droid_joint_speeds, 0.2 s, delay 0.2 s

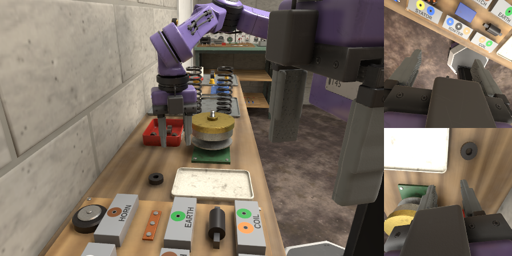R joints 108 21 69 86 -44 -93 -1, 528 -55 84, -1 0 -100, 100 -2 -1, 45. L joints 155 60 40 106 -23 -114 71, 451 329 241, 0 1 -100, 0 -100 -1, 94. Torso joints 604. Base. Camera 592 517 352, -16 -91 -38, -98 18 -1

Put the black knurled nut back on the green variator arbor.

[-0.25, -0.31, 0.15, -0.55, -0.11, -0.10, -0.98, 0.52, 0.00, 0.00, 0.00, 0.00, 0.00, 0.00, 0.00, 0.00, 0.000, 0.000, 0.000, 0.00]
